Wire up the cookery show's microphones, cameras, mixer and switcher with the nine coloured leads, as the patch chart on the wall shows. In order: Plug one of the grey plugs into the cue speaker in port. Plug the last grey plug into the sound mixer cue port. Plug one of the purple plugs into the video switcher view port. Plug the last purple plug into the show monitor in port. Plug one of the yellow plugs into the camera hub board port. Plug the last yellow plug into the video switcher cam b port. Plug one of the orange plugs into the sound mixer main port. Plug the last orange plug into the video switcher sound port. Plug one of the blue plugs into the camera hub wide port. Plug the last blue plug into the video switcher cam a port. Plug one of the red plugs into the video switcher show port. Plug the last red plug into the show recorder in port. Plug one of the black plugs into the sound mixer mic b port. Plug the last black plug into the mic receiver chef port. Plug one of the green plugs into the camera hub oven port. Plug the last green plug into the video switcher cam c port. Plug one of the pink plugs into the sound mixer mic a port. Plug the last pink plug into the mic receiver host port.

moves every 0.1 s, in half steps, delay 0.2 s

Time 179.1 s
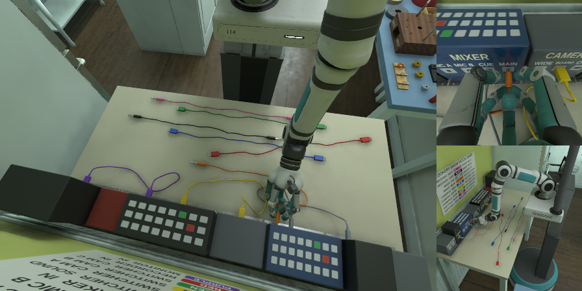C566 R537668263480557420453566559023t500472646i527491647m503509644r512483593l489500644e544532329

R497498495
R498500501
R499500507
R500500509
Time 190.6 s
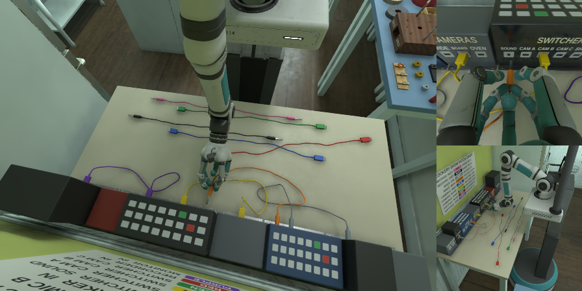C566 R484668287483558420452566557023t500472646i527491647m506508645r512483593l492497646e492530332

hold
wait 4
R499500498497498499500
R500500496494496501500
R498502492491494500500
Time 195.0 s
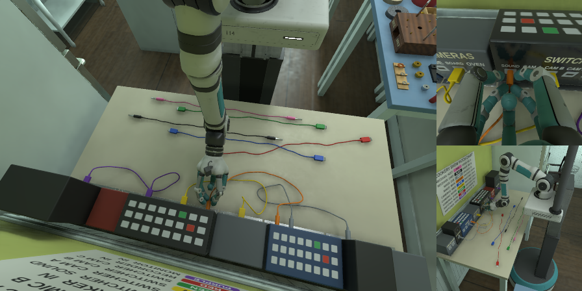C566 R482669276487551415448569550024t500472646i527491647m506510644r512483593l491496646e490535331

Rm499498501l500501500
Rm498496500l502501500
Rm498496500
Rm499498501l502501500
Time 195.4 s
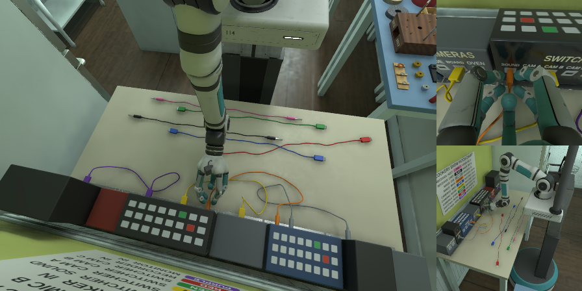C566 R482669276487551415448569550027t500472646i527491647m509513645r512483593l486495646e490534331

hold
hold
R500492504
R502484508
R508474514500496500500
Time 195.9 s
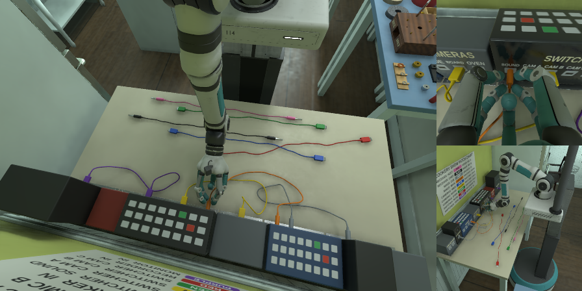C566 R482668276487551415448569550025t500472646i527491647m507510646r512483593l488496646e490534331

R516470521500490500500
R529472527500482500500
R542480531502476499500
R552488533504470500500
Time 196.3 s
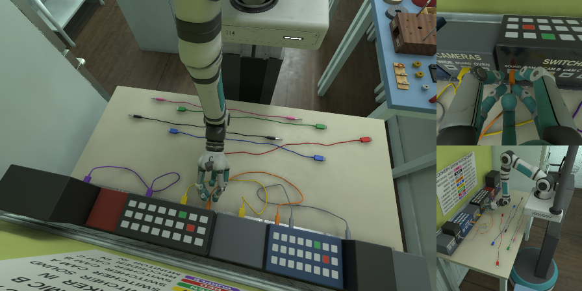C566 R485663279491552415445569547025t500472646i527491647m507510646r512483593l488496646e490529333

R561494535504464500500
R562496534502462499500
R562496534502462499500
R562496534503462501500
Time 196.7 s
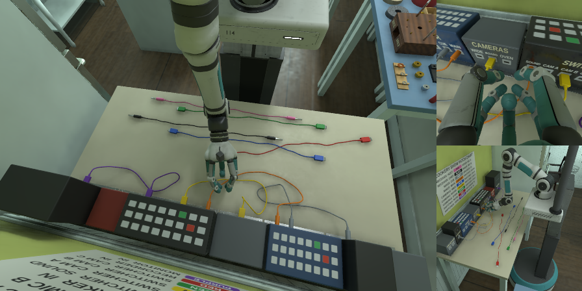C566 R497661286511554416436568536025t500472646i527491647m507510646r512483593l488496646e489526335

R563496536504462500500
R565496535504462500500
R564496533504462500500
R564498533502462499500
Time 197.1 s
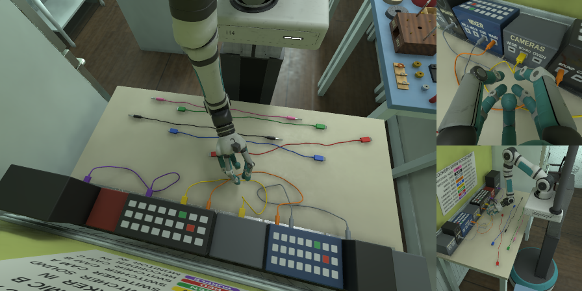C566 R513661294535556425427567516025t500472646i527491647m507510646r512483593l488496646e489524336

R564502533502462499500
R564504533502462499500
R564504533500462500500
R565506535500462500500
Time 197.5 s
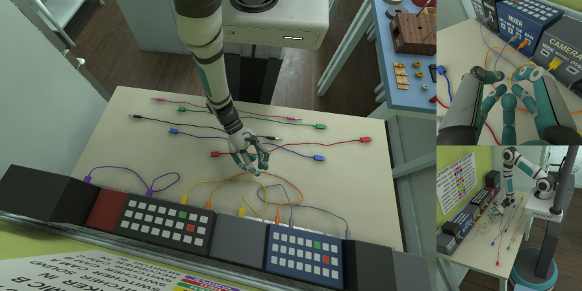C566 R526661300552557437425566499025t500472646i527491647m507510646r512483593l488496646e492523335

R564506533502462499500
R563506531501462497500
R563506531499462498500
R564506533500462500500
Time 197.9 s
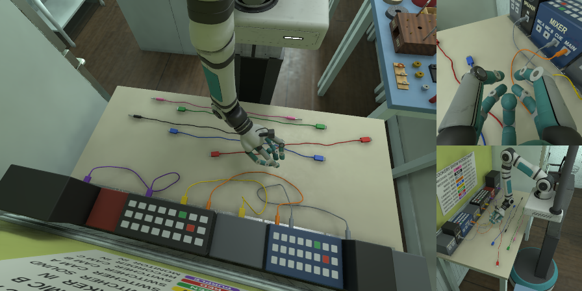C566 R543663309569557456429567476025t500472646i527491647m507510646r512483593l488496646e498525332

R564506533500464500500
R559512529500468500500
R554520523500474500500
R543528513500482500500
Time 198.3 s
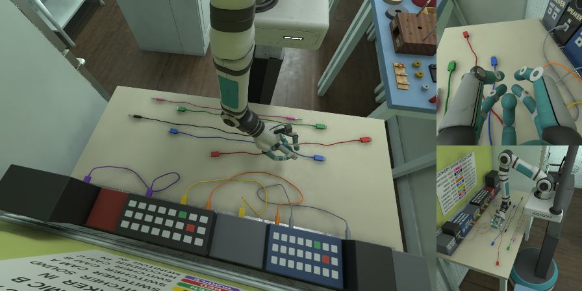C566 R555664315577558473437566460025t500472646i527491647m507510646r512483593l488496646e507527329

R533532507500490500500
R522528502499496498500
R512522500
R503512501
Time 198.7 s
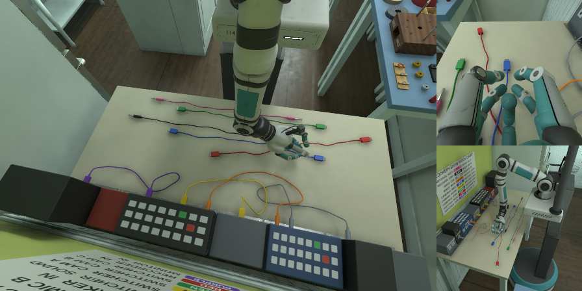C566 R564671317580558483442566453025t500472646i527491647m507510646r512483593l488496646e514534325

hold
hold
R510498501
R521500500
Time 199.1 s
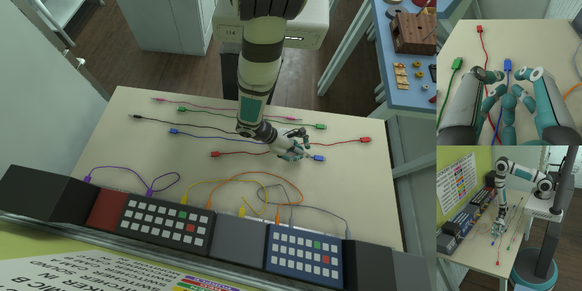C566 R565673317580557483442567453025t500472646i527491647m507510646r512483593l488496646e515536325

R535504497
R545508495
R544516496
R533522498500502500500
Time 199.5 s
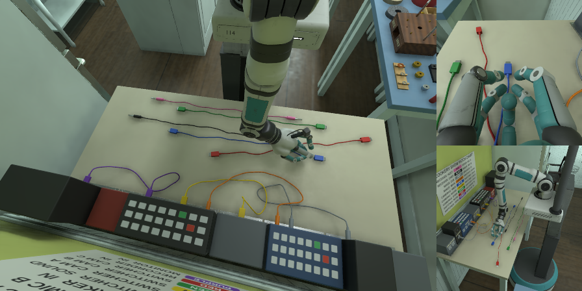C566 R571674316580557483442566453025t500472646i527491647m507510646r512483593l488496646e522537324

R520524498
R510522501500500500500
R503514501
R498506501
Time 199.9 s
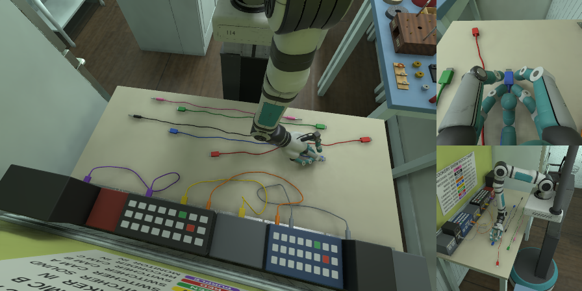C566 R578679315580557482442567453025t500472646i527491647m507510646r512483593l488496646e528542323

R499502503
Rm499502501l499502501
Rm499503502l498503501
Rm498505503l497505502
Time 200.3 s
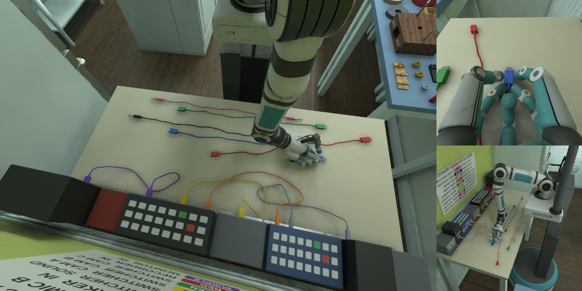C566 R578681315580557482442567453024t500472646i527491647m508508646r512483593l490495646e528543323

Rm492494496l508507495
Rm490490491l513507491
Rl511506492
Rm492494494l508505494
Rl506505495
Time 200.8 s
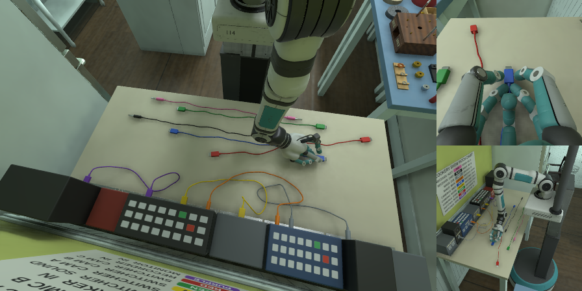C566 R578681315580557482442567453022t500472646i527491647m506506645r512483593l493497645e528543323

Rm492495495
hold
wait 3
R498492501
R498484501
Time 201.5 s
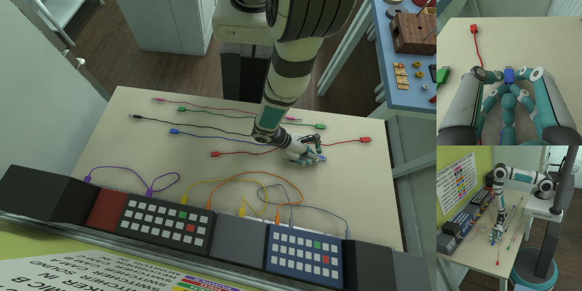C566 R578681315580558482442566453022t500472646i527491647m506506645r512483593l492497645e528543323

R496470500500502500500
R493456499500506500500
R484452495500512500500
R475454488499518498500
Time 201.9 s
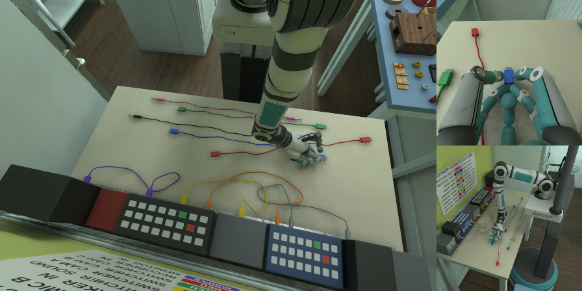C566 R577675315579558481441566454022t500472646i527491647m505507645r512483593l492497645e528537324

R465464483499528498500
R459476479500534500500
R455480477500536500500
R452482476500538500500
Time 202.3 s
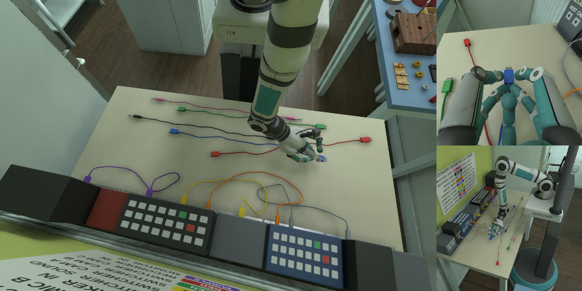C566 R569667310573558464432567469022t500472646i527491647m505507645r512483593l492497645e524530327

R453482478498538501500
R455480477498538501500
R455482477500538500500
R455482477500538500500
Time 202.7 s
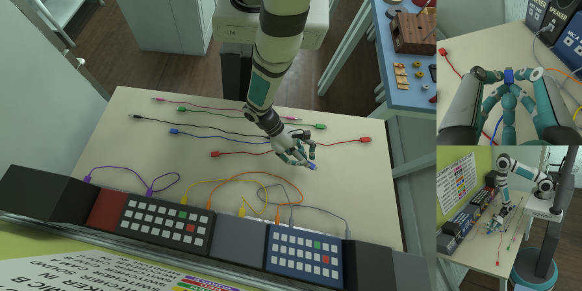C566 R560664305562558447426566486022t500472646i527491647m505507645r512483593l492497645e521526328

R455484477498538501500
R455488477498538501500
R456494474500538500500
R456498474500538500500
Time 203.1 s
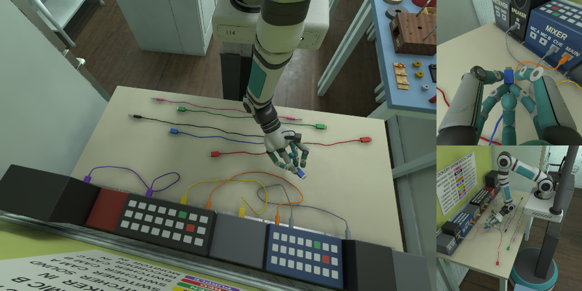C566 R550661299545558432425566507022t500472646i527491647m505507645r512483593l492497645e522524329

R457500476498538501500
R457502476498538501500
R456504474500538500500
R456504474500538500500
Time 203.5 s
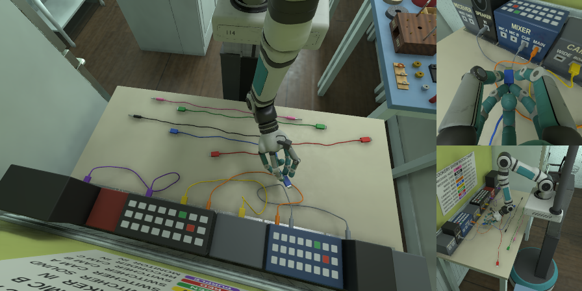C566 R539661292522557421431566530022t500472646i527491647m505507645r512483593l492497645e526524329

R456502474500538500500
R459504475500538500500
R460504474498538501500
R460506474499536503500
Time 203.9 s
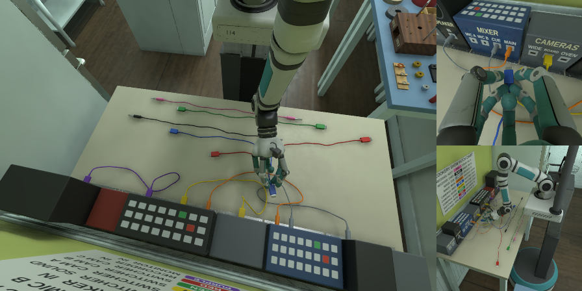C566 R530662286502558418441567545022t500472646i527491647m505507645r512483593l492497645e530525329

R468508474501526502500
R476512472500518500500
R483514473500510500500
R491516475
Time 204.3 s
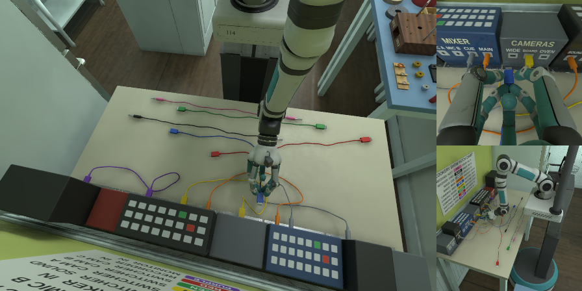C566 R523665280485557419451567556022t500472646i527491647m505507645r512483593l492497645e532527329

R494514481500502500500
R495510487
R496504493
R499500498
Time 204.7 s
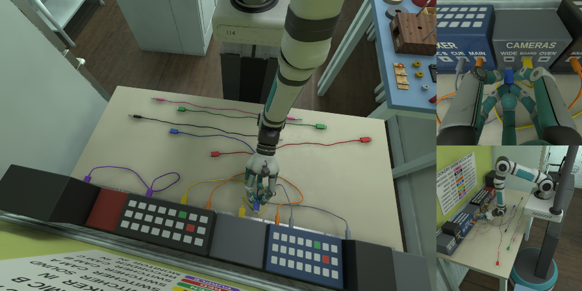C566 R521668275484558420452566558022t500472646i527491647m505507645r512483593l492497645e531530327

hold
hold
R498498501
hold
hold
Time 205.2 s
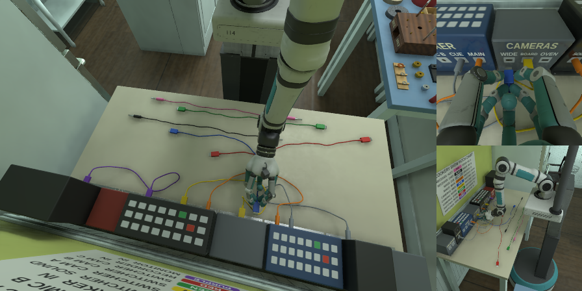C566 R521668275484558420452566558022t500472646i527491647m505507645r512483593l492497645e531530327

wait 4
R497500499
R498500496497502499500
R497500490495502498500
R497500486493504499500
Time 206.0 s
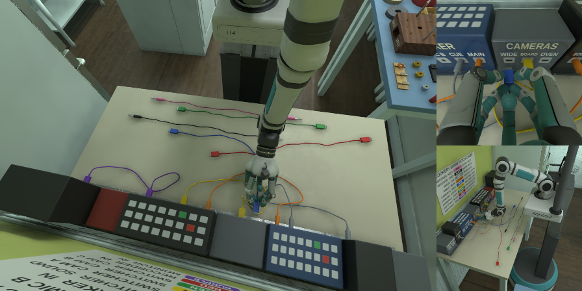C566 R521668274483557420452566557022t500472646i527491647m505507645r512483593l492497645e531531327

R494500485
R495498487496502500500
R496496489
R497496490
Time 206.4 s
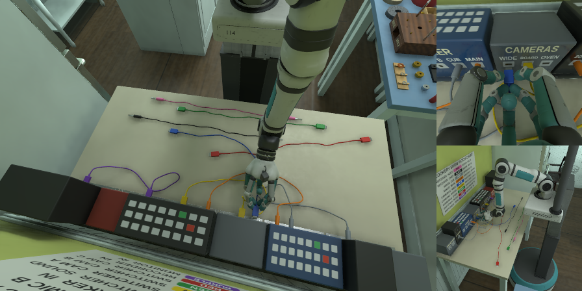C566 R520669271482555418454569556022t500472646i527491647m505507645r512483593l492497645e531533326

R496496493
hold
R497498495499500498500
hold
